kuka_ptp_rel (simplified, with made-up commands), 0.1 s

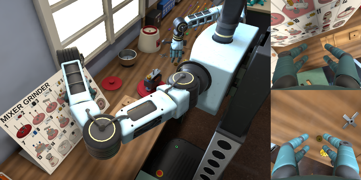R joints 69 86 -87 131 -103 77 -80, 342 -310 65, 0 1 -100, 60 -80 -1, 36, tips 19 -26 131, 19 26 131, -19 26 131, -19 -26 131. L joints 82 77 -73 110 -88 99 -70, 426 357 201, -1 0 -100, -23 -97 0, 43, tips 19 30 131, 19 -30 131, -19 -29 131, -19 30 131. Torso joints 669. Base. Camera -68 674 815, 42 -57 -70, -81 -58 0

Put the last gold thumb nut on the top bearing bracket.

R: PTP_REL {A1 -0.66, A2 1.21, A3 -0.37, A4 -0.02, A5 -0.51, A6 -1.02, A7 -3.67}
R: GRIP(36.3)
L: GRIP(43.2)
